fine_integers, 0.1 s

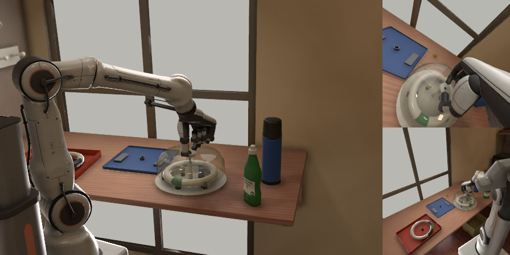R 515 -163 868, -1 1 -100, 100 1 -1, 15, tips 23 40 155, 24 90 157, 9 64 88, -15 61 80, -31 59 72. Base. Camera -749 -806 1433, 85 43 -31, 44 -90 -3
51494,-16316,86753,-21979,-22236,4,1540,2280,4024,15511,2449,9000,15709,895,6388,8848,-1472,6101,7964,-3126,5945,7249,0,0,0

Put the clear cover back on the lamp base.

51171,-16126,86903,-21976,-22235,-1,47,2451,5515,14909,2661,7694,15127,897,6390,8841,-1508,6150,7929,-3058,5936,7246,-11,-1,0
